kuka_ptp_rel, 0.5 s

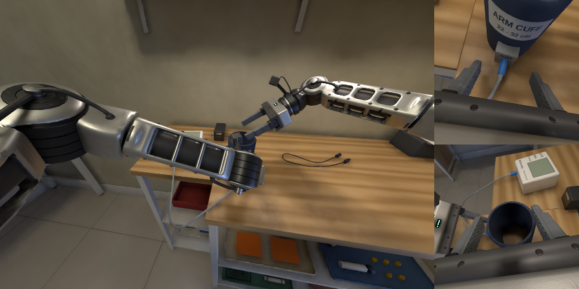R joints 98 61 -97 87 -38 59 -65, 515 -198 168, 18 80 -57, 98 -22 0, 78. L joints 101 -8 -110 97 -126 67 98, 431 -154 48, 61 -24 -76, -37 -93 1, 80. Torso joints 310. Base. Head -12 35. Camera 126 -18 400, 80 -16 -58, -20 -98 0

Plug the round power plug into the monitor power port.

R: PTP_REL {A1 6.82, A2 14.43, A3 -5.29, A4 14.58, A5 -18.57, A6 -14.80, A7 27.90}
R: GRIP(53.5)
L: PTP_REL {A1 6.20, A2 13.27, A3 3.01, A4 6.47, A5 5.45, A6 -6.37, A7 -13.41}
L: GRIP(47.0)
